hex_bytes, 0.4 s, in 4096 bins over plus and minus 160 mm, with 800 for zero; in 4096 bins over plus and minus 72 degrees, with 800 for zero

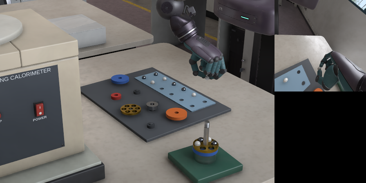R 196 524 1178, 0 100 0, 91 0 -42, 3, tips 18 34 106, 19 58 108, 6 45 62, -10 42 56, -22 42 51. Base. Camera 631, 0 43 90, 100 1 0

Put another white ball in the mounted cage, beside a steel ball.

3CD96F720802805718FFF800800800800800800800800800800800800800800800800800800
